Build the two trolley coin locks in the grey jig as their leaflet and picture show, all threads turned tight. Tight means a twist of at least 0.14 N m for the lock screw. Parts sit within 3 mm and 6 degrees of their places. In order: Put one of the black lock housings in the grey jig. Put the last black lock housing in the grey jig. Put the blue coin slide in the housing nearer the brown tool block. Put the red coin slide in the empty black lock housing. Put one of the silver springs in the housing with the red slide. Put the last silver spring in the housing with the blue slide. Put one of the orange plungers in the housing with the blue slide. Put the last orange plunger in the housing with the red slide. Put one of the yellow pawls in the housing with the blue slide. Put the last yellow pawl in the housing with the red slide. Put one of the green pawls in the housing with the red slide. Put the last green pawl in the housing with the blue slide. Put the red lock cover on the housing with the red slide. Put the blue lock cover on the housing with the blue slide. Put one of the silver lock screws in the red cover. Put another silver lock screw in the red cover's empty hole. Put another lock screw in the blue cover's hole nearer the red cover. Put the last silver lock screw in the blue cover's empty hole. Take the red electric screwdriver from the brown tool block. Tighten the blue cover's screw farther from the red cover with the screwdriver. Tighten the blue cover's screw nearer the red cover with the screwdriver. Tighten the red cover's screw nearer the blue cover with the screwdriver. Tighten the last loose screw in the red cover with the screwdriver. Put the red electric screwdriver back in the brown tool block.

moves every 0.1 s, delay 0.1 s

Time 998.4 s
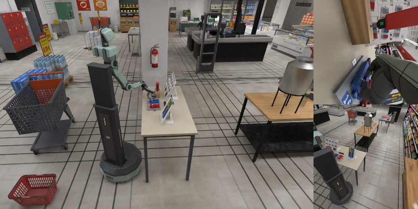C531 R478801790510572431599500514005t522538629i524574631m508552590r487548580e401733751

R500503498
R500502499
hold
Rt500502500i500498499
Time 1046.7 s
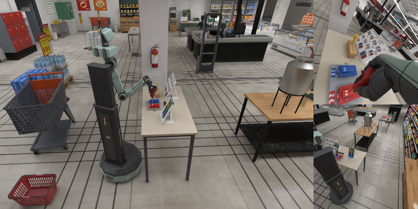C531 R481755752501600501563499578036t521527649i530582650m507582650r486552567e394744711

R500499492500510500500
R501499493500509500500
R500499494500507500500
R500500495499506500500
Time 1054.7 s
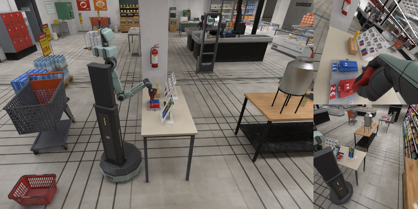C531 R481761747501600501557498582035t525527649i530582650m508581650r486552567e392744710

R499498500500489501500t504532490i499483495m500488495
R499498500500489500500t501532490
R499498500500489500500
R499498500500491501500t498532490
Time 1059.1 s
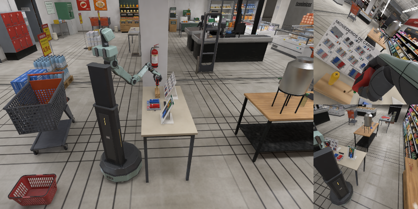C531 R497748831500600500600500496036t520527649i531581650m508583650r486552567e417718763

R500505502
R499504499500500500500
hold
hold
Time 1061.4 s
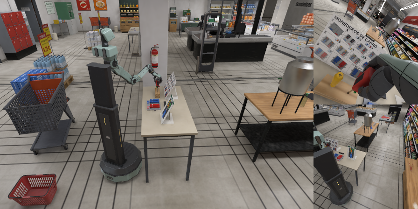C531 R498756833501600501600499493036t519527649i531581650m508583649r486552567e417718764

R499534499
R501519502
R499511500
R498507498
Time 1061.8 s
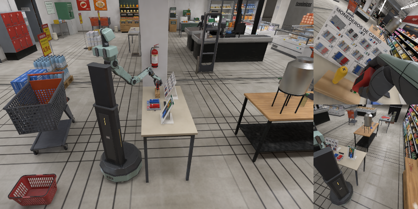C531 R498768834500600500600500493036t518527649i531581650m508583650r486552567e416720762

R499506498
R501504500
R501502501
R500502500
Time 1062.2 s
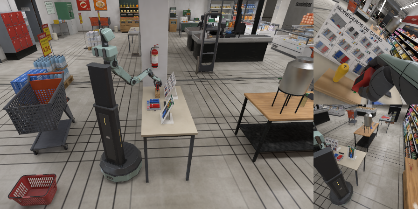C531 R498770833501600500600499493036t518527649i531581650m508583650r486552567e415720762

hold
hold
R500503499t502516497i499492498m500492498
Rt500501500i500499500m500499500
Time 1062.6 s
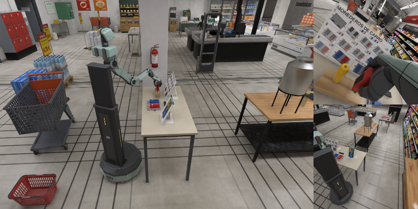C531 R498770833501600500600499493036t518527649i531581650m508583650r486552567e416720762

Rt500499500i500501500m500501500
Ri500501500
Ri500501500m500501500
Rt501500500i500502500m500501500
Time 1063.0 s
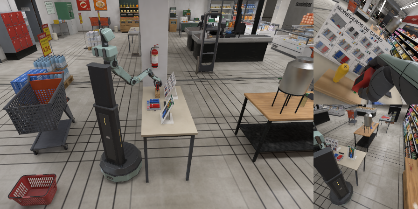C531 R498770833501600500600499493040t518525649i532583650m509585650r486552567e415720762

Rt501496500i500505500m500505500r500500501
Rt501493500i500509500m499509500r500498505
Rt501493500i499509500m499510500r501497508
Rt501496500m500504500r501497508
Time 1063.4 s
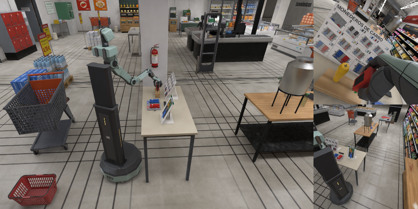C531 R498770833501600500600499493048t519521649i532588650m508590650r486552569e415720762

Rt500499500r500499506
Rr500499504
R500497500t500501500m500499500r500500503
R500492500
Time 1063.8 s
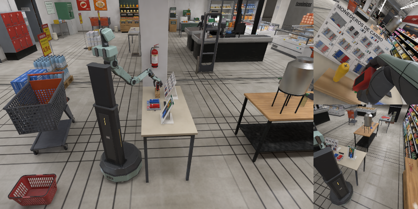C531 R498770833501600500600499493057t519518649i531594650m508594650r486549578e415720762

R500485500r500500501
R500478500
R500472500
R500468500
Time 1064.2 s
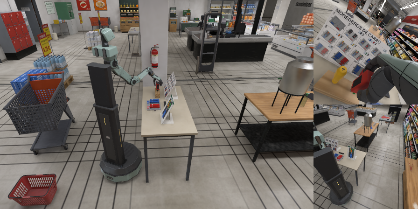C531 R498763833501600500600499493056t519518649i531594650m508594650r487549580e416719763

R500468500
R500471501
R500477501
R500483500
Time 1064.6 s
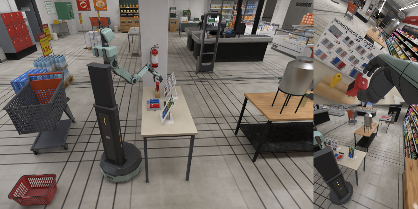C531 R498750833501600501600499493056t519518649i531594650m508594650r487549580e417718764

R500489500
R500495500
hold
hold
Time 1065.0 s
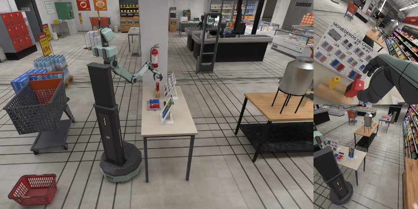C531 R498745833501600500600499493056t519518649i531594650m508594650r487549580e418716765

R500500500
hold
hold
hold
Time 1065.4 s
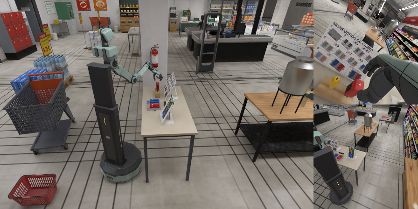C531 R498745833501600500600499493056t519518649i531594650m508594650r487549580e418716765

hold
hold
hold
hold
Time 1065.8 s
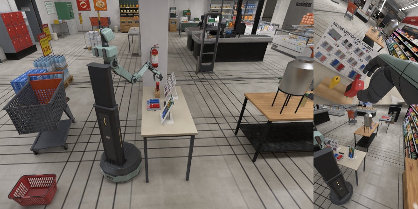C531 R498745833501600500600499493056t519518649i531594650m508594650r487549580e418716765

done
